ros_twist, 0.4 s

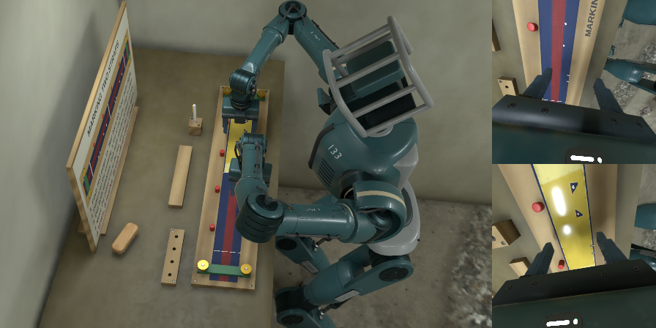R 350 -245 865, 0 0 -100, -100 6 0, 78. L 325 32 911, 0 0 -100, -99 16 0, 76. Base. Camera 398 1006 2262, -4 -62 -78, -100 0 5

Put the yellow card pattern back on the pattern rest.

right_twist: {linear: {x: -0.003, y: 0.001, z: -0.002}, angular: {x: 0.00, y: -0.01, z: -0.03}}
right_gripper: {position: 0.078}
left_twist: {linear: {x: 0.000, y: 0.000, z: 0.000}, angular: {x: 0.00, y: 0.00, z: 0.00}}
left_gripper: {position: 0.076}
cmd_vel: {linear: {x: 0.000, y: 0.000}, angular: {z: 0.000}}
